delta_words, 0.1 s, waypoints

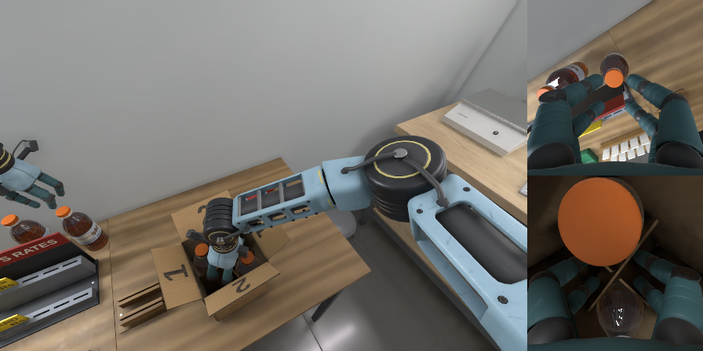R -93 605 236, -7 100 2, 26 0 96, 45, tips 18 -32 131, 19 29 130, -19 31 131, -19 -28 130. L -553 488 358, 0 99 11, 100 0 -6, 26, tips 19 21 131, 19 -21 131, -19 -21 131, -19 21 131. Base. Head 0 48. Camera 749, 0 74 67, 100 0 0

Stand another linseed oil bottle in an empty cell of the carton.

R ccw 1 open 11t500496500i500508501m500505500r500491501 L right 0 close 1t500500500i500500499m500500500r500500500 B500500500 E499500
